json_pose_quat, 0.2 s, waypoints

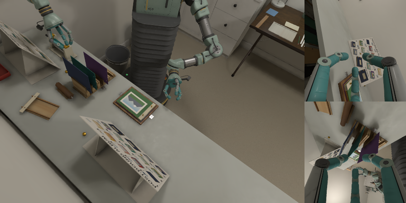R 465 -481 261, 37 46 -81, -79 62 -1, 40, tips 0 -28 147, 24 14 147, -24 14 146. L 627 124 101, 100 -3 -3, 3 13 99, 39, tips 0 28 146, 24 -13 147, -24 -14 146. Base. Camera 1270 -103 968, -56 9 -82, -1 99 12
{"right": {"position": [0.465, -0.481, 0.261], "rotation": [0.283, -0.418, 0.853, 0.130], "gripper": 0.040, "thumb": [0.000, -0.028, 0.147], "index": [0.024, 0.014, 0.147], "middle": [-0.024, 0.014, 0.146]}, "left": {"position": [0.627, 0.124, 0.101], "rotation": [0.530, 0.479, 0.532, 0.453], "gripper": 0.039, "thumb": [0.000, 0.028, 0.146], "index": [0.024, -0.013, 0.147], "middle": [-0.024, -0.014, 0.146]}, "base": [0.000, 0.000, 0.000]}

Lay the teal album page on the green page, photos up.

{"right": {"position": [0.466, -0.481, 0.232], "rotation": [0.283, -0.418, 0.853, 0.131], "thumb": [0.000, -0.028, 0.146], "index": [0.025, 0.015, 0.147]}, "left": {"position": [0.599, 0.064, 0.136], "rotation": [0.559, 0.430, 0.528, 0.473], "gripper": 0.040, "index": [0.024, -0.014, 0.146]}}
